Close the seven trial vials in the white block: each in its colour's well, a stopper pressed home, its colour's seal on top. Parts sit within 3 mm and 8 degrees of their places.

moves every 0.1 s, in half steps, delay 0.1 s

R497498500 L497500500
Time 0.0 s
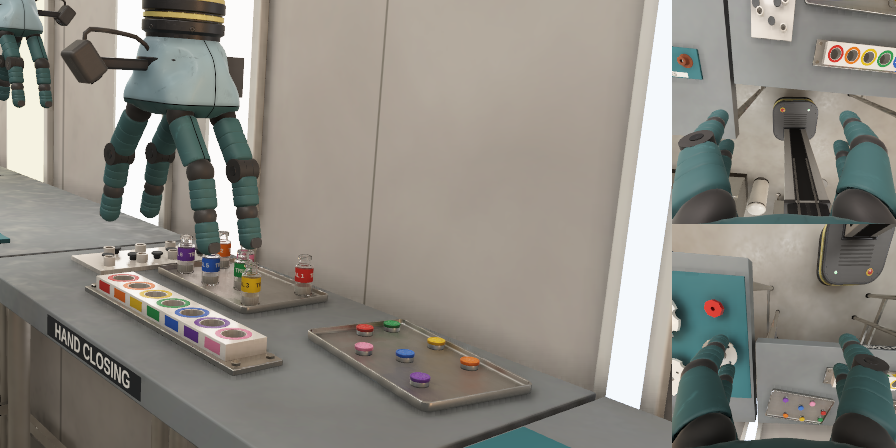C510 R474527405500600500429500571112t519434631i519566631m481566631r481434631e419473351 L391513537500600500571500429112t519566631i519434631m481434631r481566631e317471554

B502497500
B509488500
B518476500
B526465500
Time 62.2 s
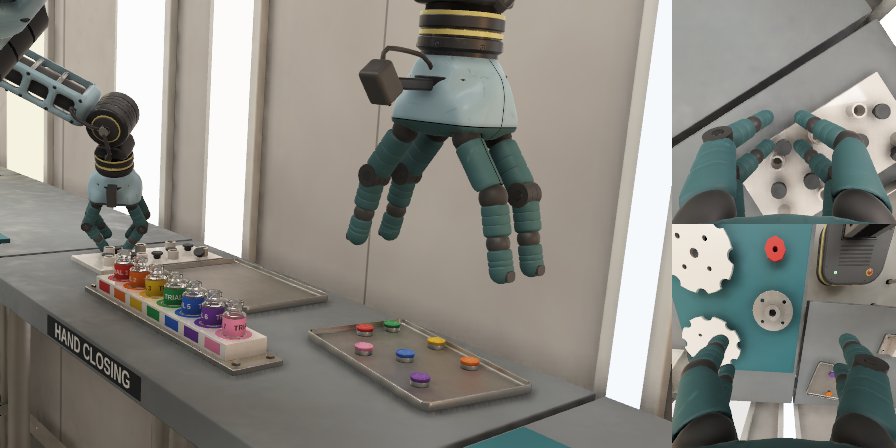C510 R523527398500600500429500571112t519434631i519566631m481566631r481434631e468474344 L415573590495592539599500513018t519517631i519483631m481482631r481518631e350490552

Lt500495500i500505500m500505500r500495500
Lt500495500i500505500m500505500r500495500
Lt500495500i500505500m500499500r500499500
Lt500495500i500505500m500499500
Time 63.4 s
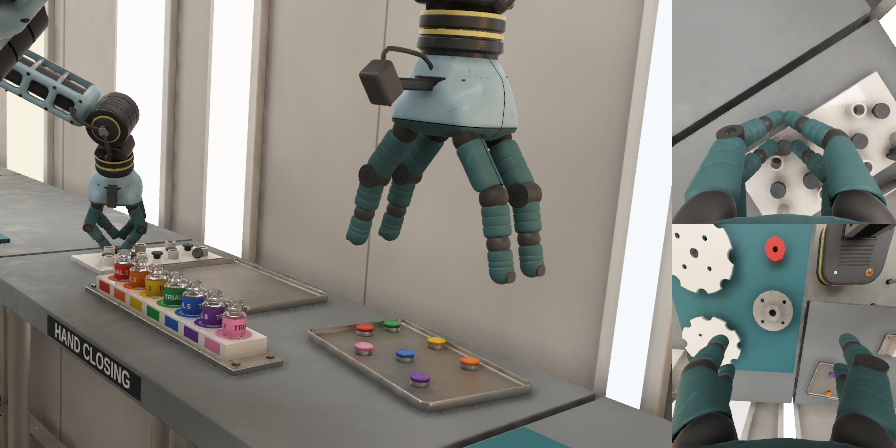C510 R523527398500600500429500571112t519434631i519566631m481566631r481434631e468474344 L415573590495592539599500513000t519506630i519494630m481485631r481515631e350490552

hold
hold
hold
hold
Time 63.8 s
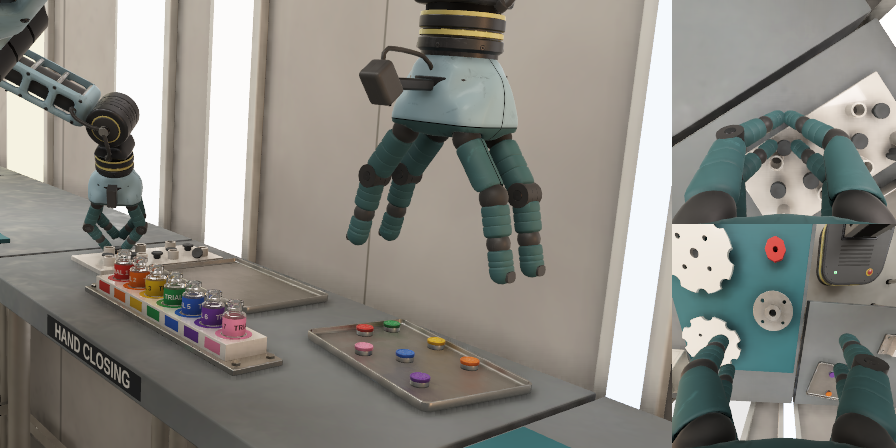C510 R523527398500600500429500571112t519434631i519566631m481566631r481434631e468474344 L415573590495592539599500513000t519506630i519493630m481485631r481515631e350490552

hold
L496496499
L497484498i500503499
L500462490
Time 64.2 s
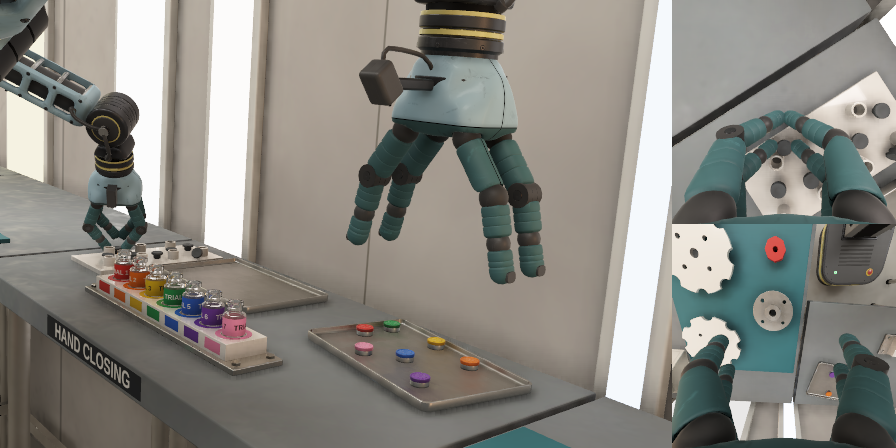C510 R523527398500600500429500571112t519434631i519566631m481566631r481434631e468474344 L415572590495592539599500513000t519506630i519493630m481485631r481516631e350490552

L504440478
L513428450
L522426424
L528436401
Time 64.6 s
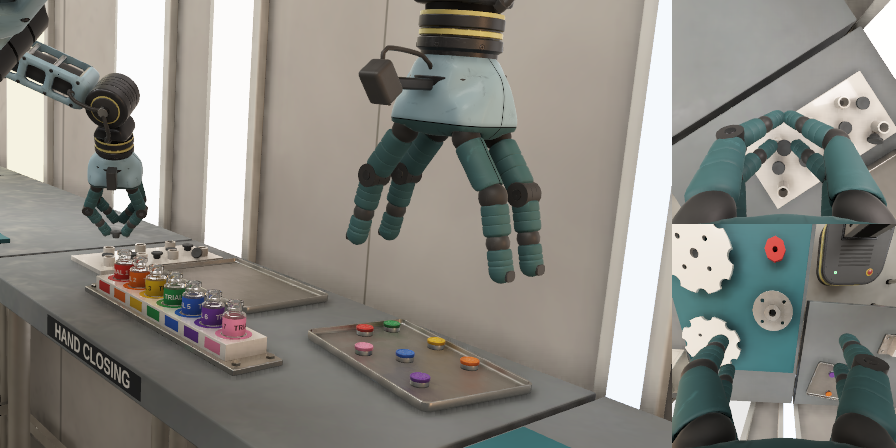C510 R523527398500600500429500571112t519434631i519566631m481566631r481434631e468474344 L417563583495592539599500513000t519506630i519493631m481485631r481515631e348486552

L533448388e527472497
L534460381e537476497
L536470377e548476496
L536478375e556482495
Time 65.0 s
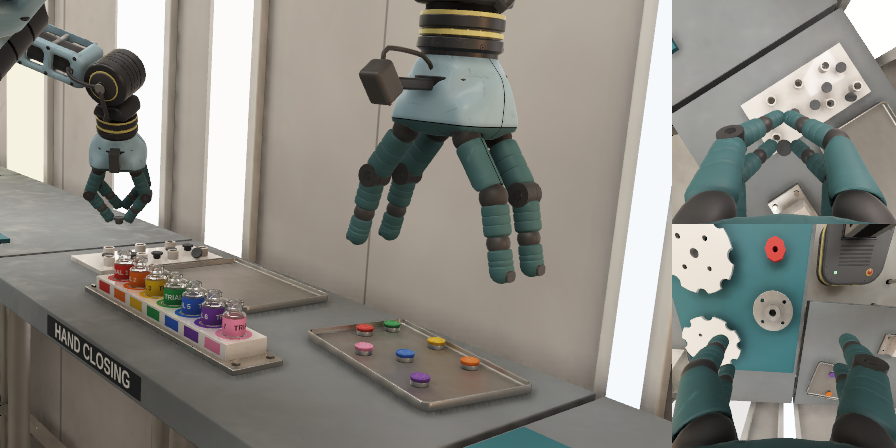C510 R523527398500600500429500571112t519434631i519566631m481566631r481434631e468473344 L422555566495592539599500513000t519506630i519493631m481485631r481515631e352482552

L537486373e566482492
L537492370
L537500373
L531508388
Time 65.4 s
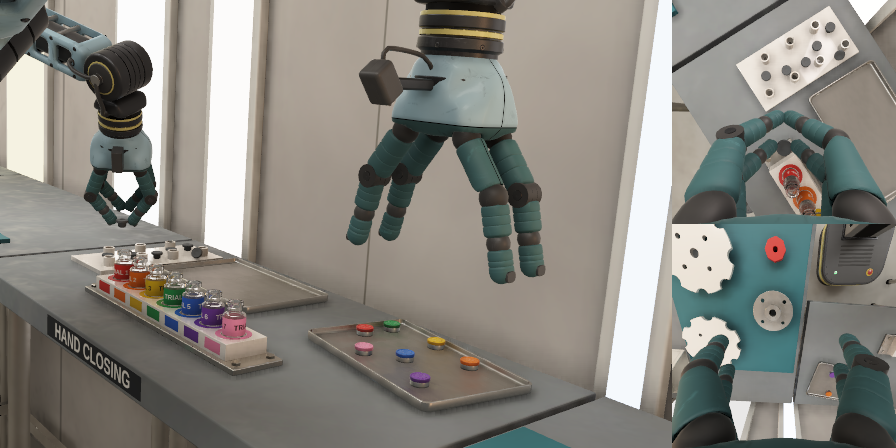C510 R523527398500600500429500571112t519434631i519566631m481566631r481434631e468474344 L428553545495592539599500513000t519506630i519493631m481485631r481515631e363480550

L526516407
L515518439
L507518468
L500512487
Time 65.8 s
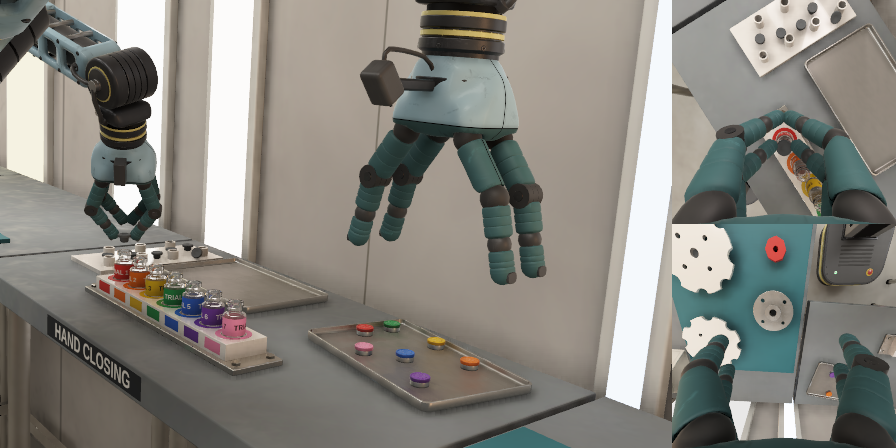C510 R523527398500600500429500571112t519434631i519566631m481566631r481434631e468474344 L432556534494592539599500513000t519506630i519493631m481485631r481515631e372481548

hold
hold
L497500500
hold
hold
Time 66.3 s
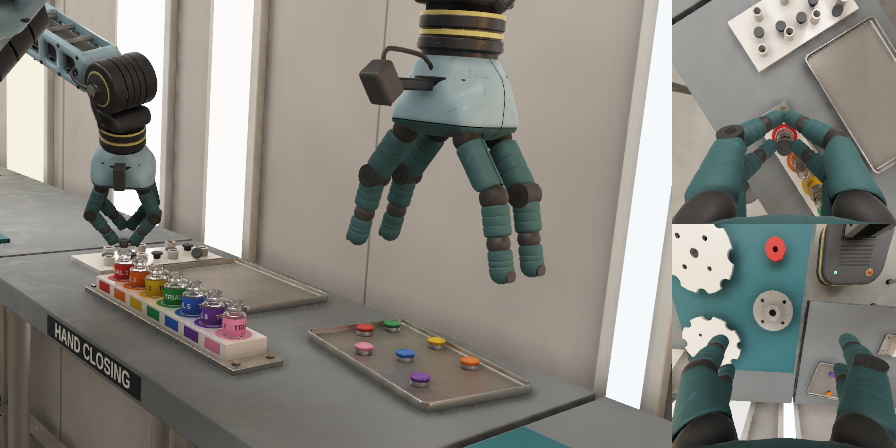C510 R523527398500600500429500571112t519434631i519566631m481566631r481434631e468474344 L432557533495592539599500513000t519506630i519493631m481485631r481515631e372481548

hold
hold
hold
L496500502
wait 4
L497500500
L499504502
L499508502
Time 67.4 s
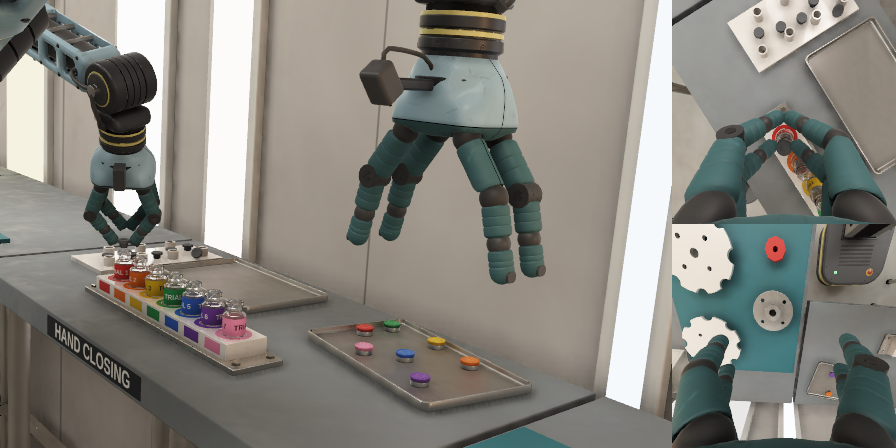C510 R523527398500600500429500571112t519434631i519566631m481566631r481434631e468474344 L432557534495592539599500513000t519506630i519493631m481485631r481515631e372482548

L499512502r500494498
L497514500t500502500i500500499m500504499r500496499
L497512500t500507501i500493500m500500499r500499500
Lt500510501i500490501m500498500r500502500
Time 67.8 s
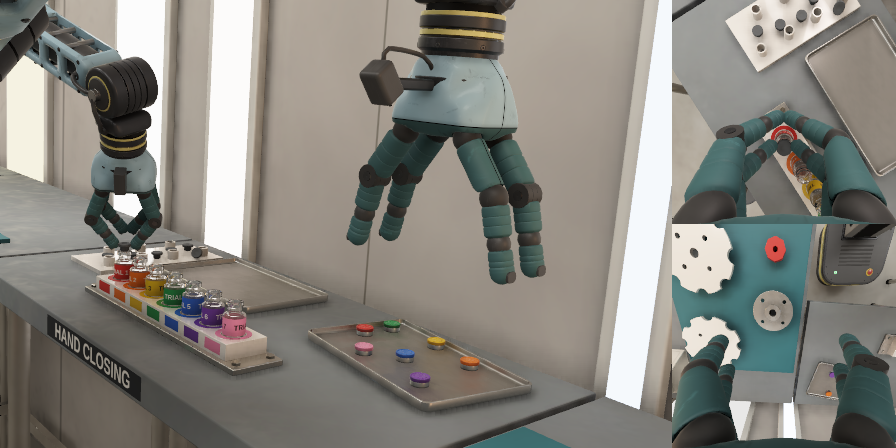C510 R523527398500600500429500571112t519434631i519566631m481566631r481434631e468474344 L432559534495592539599500513000t519508630i519493630m481485631r481516631e372483548

Lt500509500i500490501m500498500
Lt500505500r500502500
Li500497500r500501500
hold
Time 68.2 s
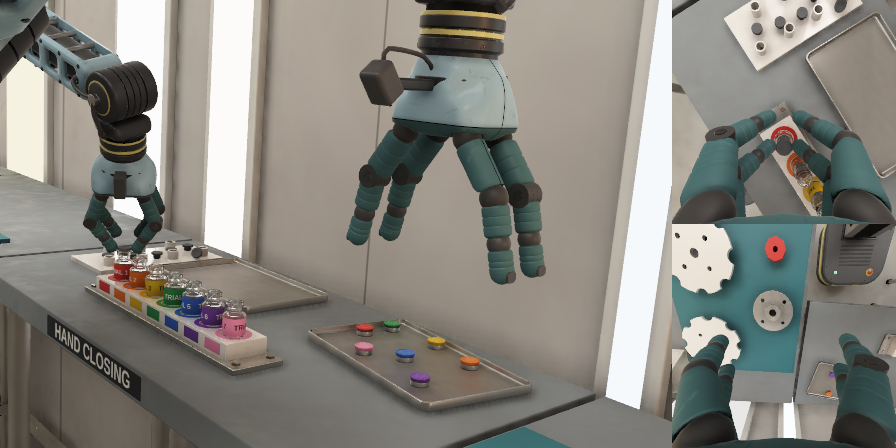C510 R523527398500600500429500571112t519434631i519566631m481566631r481434631e468474344 L432560534495592539599500513018t519517631i519483631m481483631r481518631e372483548

hold
L498486506
L500474517t500504500i500496500m500496500r500504500
L501470548503502500500
L505476581506506499500m500496500
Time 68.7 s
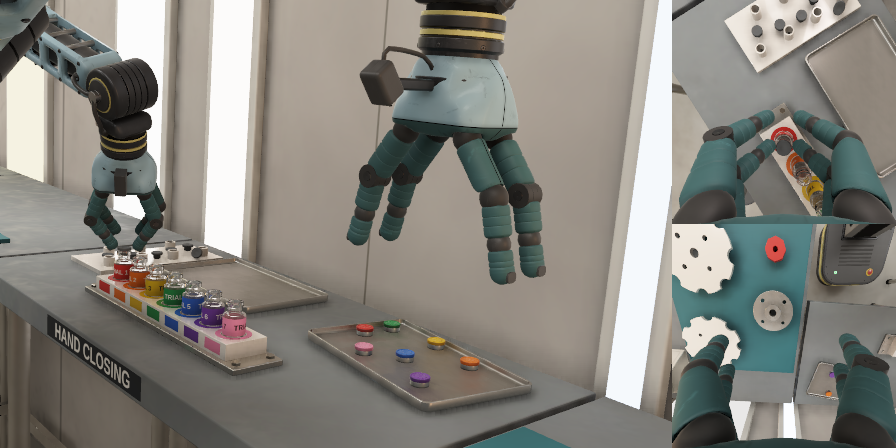C510 R523527398500600500429500571112t519434631i519566631m481566631r481434631e468474344 L432557535495592539599500513022t519519631i519481631m481481631r481519631e371482548

L506488609507508500500
L507496625507508500500t500501500
L508502630507508500500
L508506633508508499500
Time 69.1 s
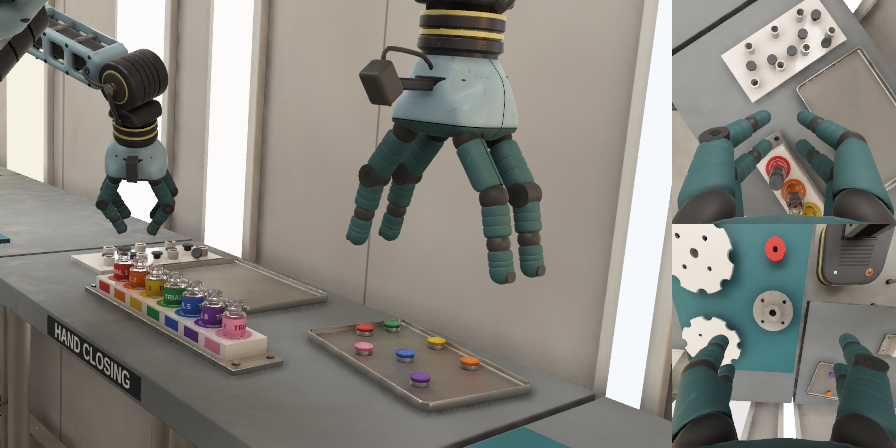C510 R523527398500600500429500571112t519434631i519566631m481566631r481434631e468474344 L434555552496591542600500509026t519521631i519479631m481478631r481522631e366482550

L507510632508508499500e492510504
L507514632510508500500e496510502
L507522632510508500500e507514500
L507528628510508500500
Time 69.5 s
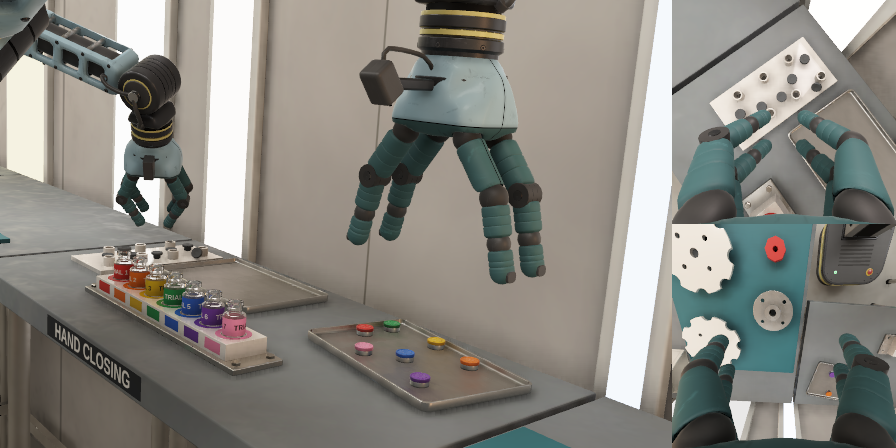C510 R523527398500600500429500571112t519434631i519566631m481566631r481434631e468473344 L436557573497589545600500505027t519522631i519479631m481478631r481522631e365484550

L507536615508508499500
L506542596508508499500
L503544567
L501538536
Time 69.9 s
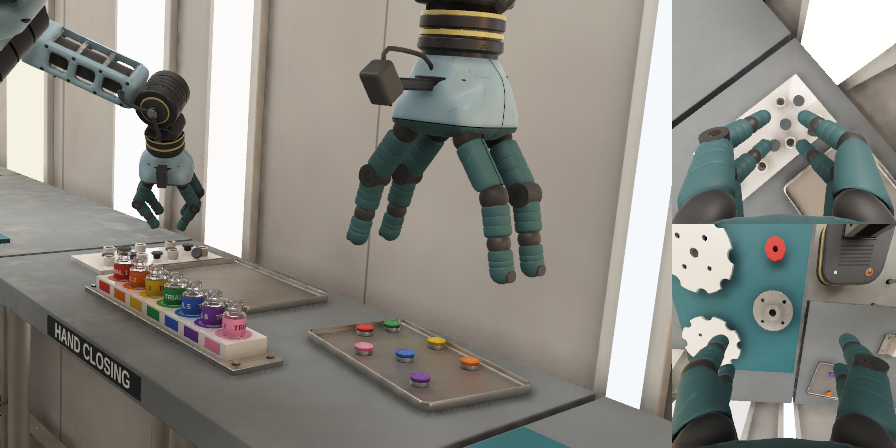C510 R523527398500600500429500571112t519434631i519566631m481566631r481434631e468474344 L437563591499587549600501501027t519522631i519479631m481478631r481522631e368488550

L499524514
hold
L497504500501502498500
hold
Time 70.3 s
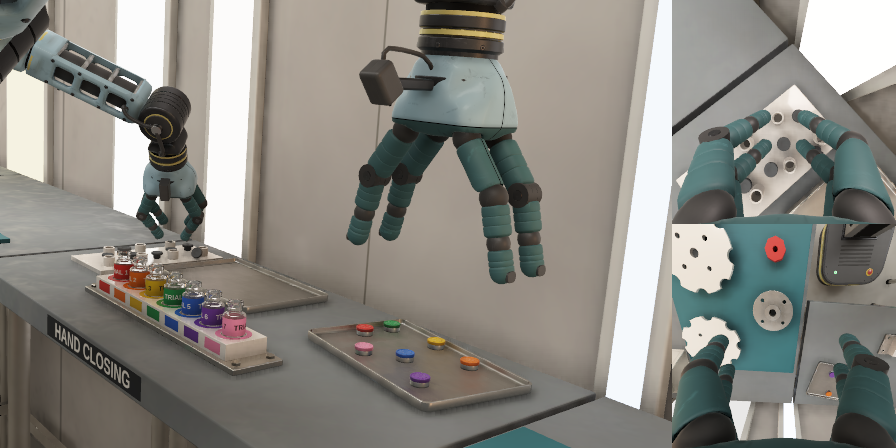C510 R523527398500600500429500571112t519434631i519566631m481566631r481434631e468474344 L437567594499587550600500500027t519522631i519479631m481478631r481522631e368490550

hold
hold
L498510499
L498520499
